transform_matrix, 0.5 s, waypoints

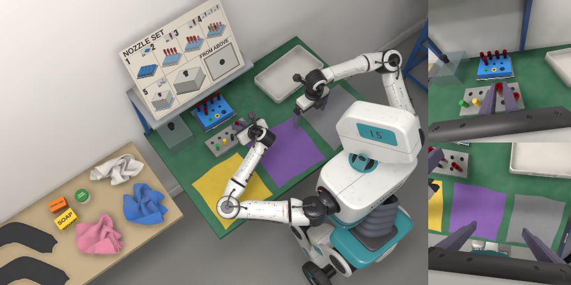R 371 -24 175, 0 0 -100, 0 -100 0, 128. L 563 209 101, 76 0 -65, 0 -100 0, 18. Base. Camera -244 720 1763, 42 -20 -88, -58 -81 -9
right matrix: 1.000 0.000 0.000 0.371 0.000 -1.000 0.001 -0.024 0.000 -0.001 -1.000 0.175; gripper: 0.128
left matrix: 0.645 0.004 0.764 0.563 0.003 -1.000 0.003 0.209 0.764 0.000 -0.645 0.101; gripper: 0.018
base: 0.000 0.000 0.000

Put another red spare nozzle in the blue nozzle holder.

left matrix: 0.643 0.003 0.766 0.688 0.003 -1.000 0.002 0.223 0.766 0.001 -0.643 0.106; gripper: 0.011
